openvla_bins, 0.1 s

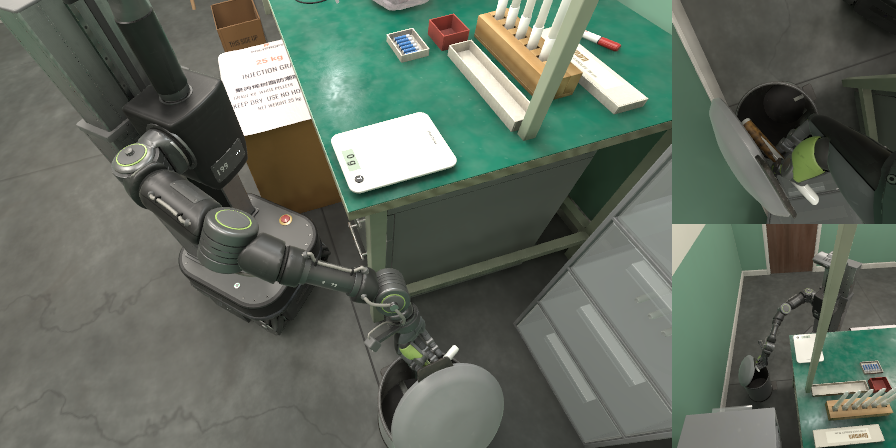R 191 302 754, 66 74 -12, -16 30 94, 11, tips 16 35 114, 25 63 113, 6 61 114, -11 57 111, -28 59 99. Camera 1315, -10 -56 -82

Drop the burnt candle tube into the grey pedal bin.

128 128 128 128 128 128 0 127 123 129 128 130 128 128 130 128 128 130 128 128 129 128
